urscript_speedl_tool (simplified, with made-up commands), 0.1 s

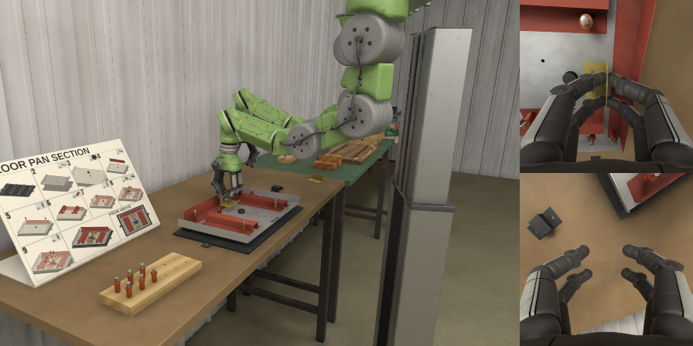R -58 382 1507, 0 100 0, -86 0 -52, 42, tips 19 -29 147, 18 29 146, -18 29 147, -18 -29 147. L -104 425 1244, -5 100 2, -89 -6 45, 0, tips 18 6 145, 18 -5 146, -18 -6 146, -18 6 145. Base. Camera 1352, 1 27 96, 100 -2 0

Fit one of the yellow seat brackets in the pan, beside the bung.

right: speedl(in_tool([0.000, 0.000, 0.000, 0.00, 0.00, 0.00]), a=5)
right: rq_move(171)
right: set_thumb([0.000, 0.000, 0.000])
right: set_index([0.000, 0.000, 0.000])
right: set_middle([0.000, 0.000, 0.000])
right: set_ring([0.000, 0.000, 0.000])
left: speedl(in_tool([0.008, -0.004, 0.023, 0.00, 0.00, 0.00]), a=5)
left: rq_move(255)
left: set_thumb([0.000, 0.000, 0.000])
left: set_index([0.000, 0.000, 0.000])
left: set_middle([0.000, 0.000, 0.000])
left: set_ring([0.000, 0.000, 0.000])
set_base([0.000, 0.000, 0.00])
